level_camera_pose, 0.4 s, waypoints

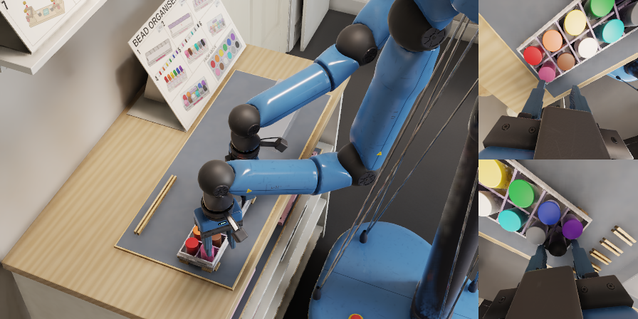R 6 1289 1133, 0 100 0, -37 0 93, 46. L -53 1263 937, 0 100 0, 93 0 37, 46. Base. Camera 1344, -1 72 69, 100 1 0
R501822533500600500463500593046 L487816484500600500593500537046 B500500500

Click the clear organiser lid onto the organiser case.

R503817536 L489815492500600500594500534046
